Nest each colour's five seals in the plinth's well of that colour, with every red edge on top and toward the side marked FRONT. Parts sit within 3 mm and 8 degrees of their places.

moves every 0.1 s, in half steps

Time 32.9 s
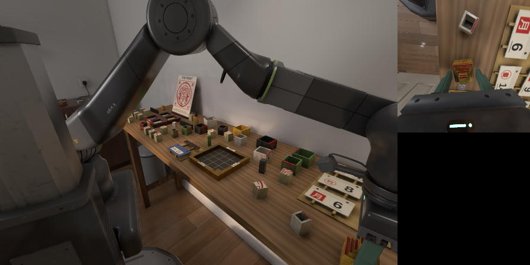C523 R572587309500600500565500576057e496487344

R497502501500500500460
hold
hold
R497498501500500500490
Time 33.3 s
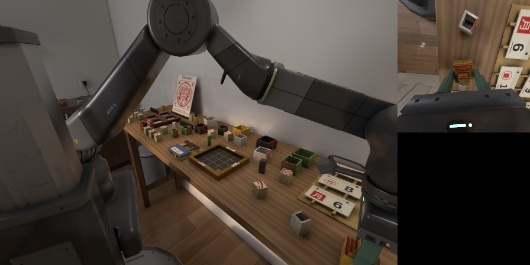C523 R572588309500600500565500576048e497487344

R497498501500500500490
R497498501500500500490
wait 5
R497466501
R497436508500502500500
R492422535500512500500
R486428569500524500500
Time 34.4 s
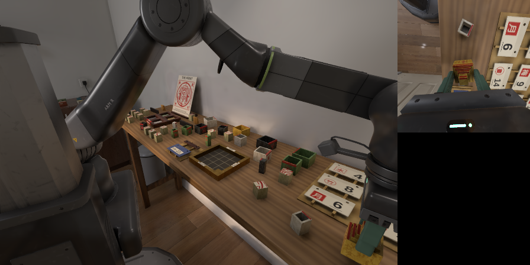C523 R572578312500600500568500573048e493482346

R481450600498534499500
R480476614500540500500
R478492620500542500500
R478496620500542500500
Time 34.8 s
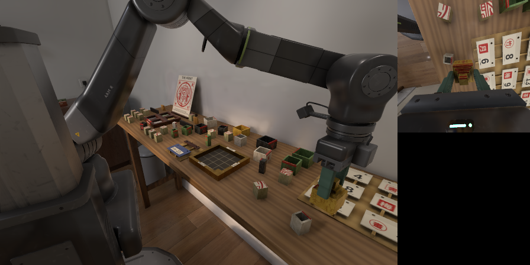C523 R568571336500600500586500551048e487473358

R478498620500542500500
R478498620500542500500
R478498620500542500500
R476496619500542500500
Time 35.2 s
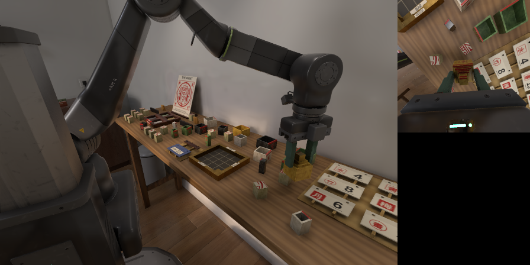C523 R564572362500600499598500522048e482469371

R476496619503542499500
R478496620503542499500
R478496620500542500500
R478498620500542500500
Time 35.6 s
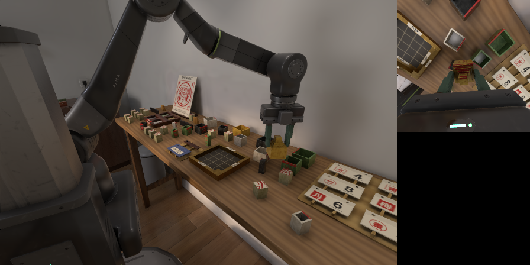C523 R559571388500600500599500490048e478468383

R478498620500542500500
R478496620500542500500
R478496620500542500500
R478498620502542501500
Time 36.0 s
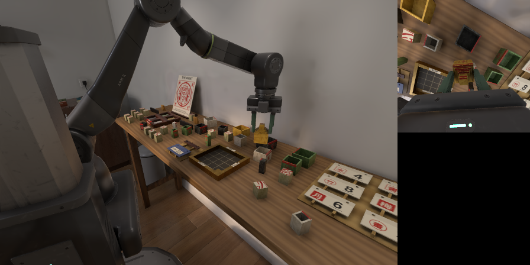C523 R555571415500600499591500459048e475470395

R478498620503542499500
R479498618501544498500
R479498618500544500500
R480498616500540500500
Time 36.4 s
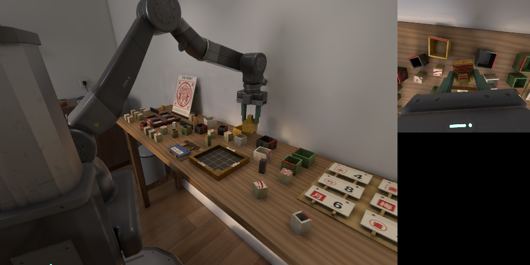C523 R552572438500600499576500435048e474474407

R482498598500534500500
R484496575502528501500
R491496550503520499500
R493496531501512498500
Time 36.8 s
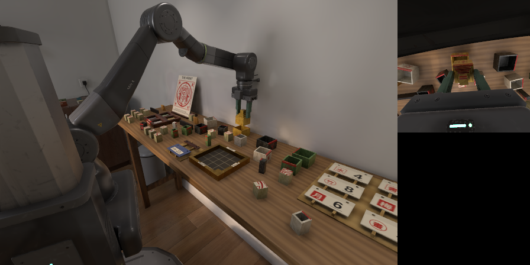C523 R548571459500600500557500418048e473479416

R495498513
hold
hold
hold
hold
